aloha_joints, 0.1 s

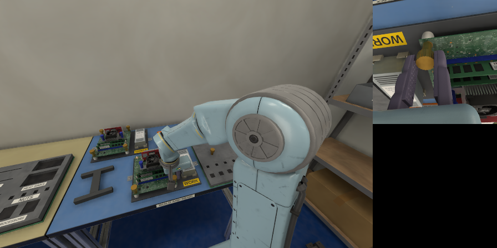R joints 10 6 33 127 -20 56 7, 380 121 47, 0 0 -100, -7 100 0, 22. Torso joints 386. Camera 26 160 526, 82 -23 -53, -28 -96 0
[0.180, 0.113, 0.580, 2.212, -0.342, 0.981, 0.123, 0.30, 0.386]

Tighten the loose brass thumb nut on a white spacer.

[0.131, 0.120, 0.522, 2.200, -0.338, 0.983, 0.544, 0.22, 0.386]
